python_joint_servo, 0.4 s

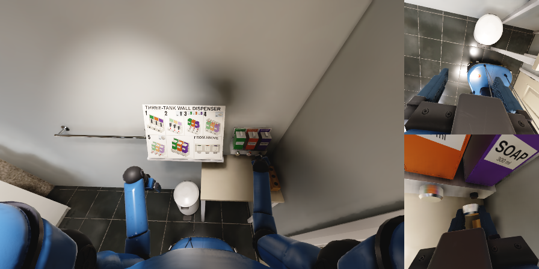R joints 11 5 89 -19 -47 -20, 611 -373 148, 67 -37 -64, 5 -84 54, 32. L joints 17 -8 121 2 -107 -16, 382 300 166, 10 0 -99, 0 -100 0, 94. Torso joints 800. Base. Camera 110 2 926, 68 2 -74, 3 -100 0
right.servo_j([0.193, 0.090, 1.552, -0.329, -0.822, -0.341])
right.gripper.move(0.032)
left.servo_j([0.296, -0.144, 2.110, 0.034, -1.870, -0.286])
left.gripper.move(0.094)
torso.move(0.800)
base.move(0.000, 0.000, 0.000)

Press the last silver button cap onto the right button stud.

right.servo_j([0.208, 0.101, 1.559, -0.311, -0.838, -0.307])
right.gripper.move(0.000)
